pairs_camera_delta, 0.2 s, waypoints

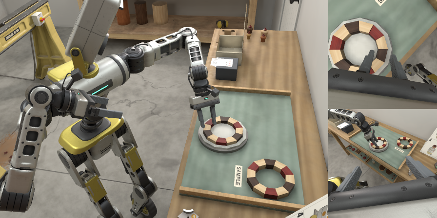R -162 -5 920, 81 15 56, 49 35 -80, 110. L 181 57 1228, 21 95 21, -95 25 -20, 40. Base. Camera 925, -7 -78 -63

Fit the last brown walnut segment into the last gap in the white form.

R: position x=+0 y=+0 z=+1 | L: position x=+19 y=-70 z=-95 rotation rx=-10.1 ry=-7.8 rz=-11.7 | base forward=+0 left=+0 turn_left=+0.0
